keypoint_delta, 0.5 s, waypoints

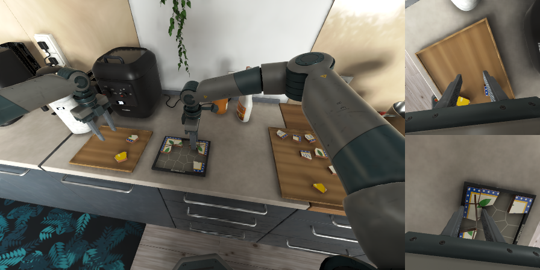R -36 556 483, 0 100 0, -11 0 -99, 45. L -433 515 504, 0 100 0, 42 0 91, 56. Base. Head -6 46. Camera 587, 0 72 69, 100 0 0

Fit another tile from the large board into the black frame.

R501502501503499515499499485 L500500501501500498500499498 B500500500 E501500
